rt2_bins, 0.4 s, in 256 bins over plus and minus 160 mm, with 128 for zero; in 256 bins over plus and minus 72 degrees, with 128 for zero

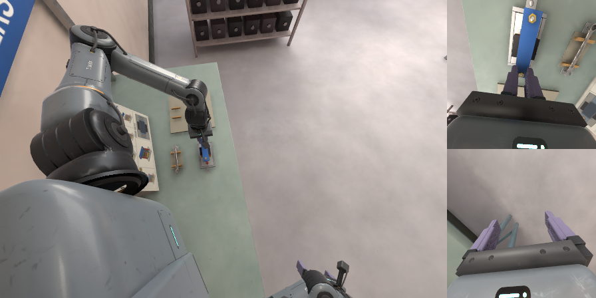R 398 -280 52, 18 15 -97, 68 -73 1, 94. L 258 389 98, 0 0 -100, -95 32 0, 18. Base. Head 62 69. Camera 186 49 833, 17 32 -93, 88 -47 0

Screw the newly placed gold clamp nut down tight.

0 128 128 128 128 128 128 0 129 128 128 128 128 175 205 128 128 128 128 128
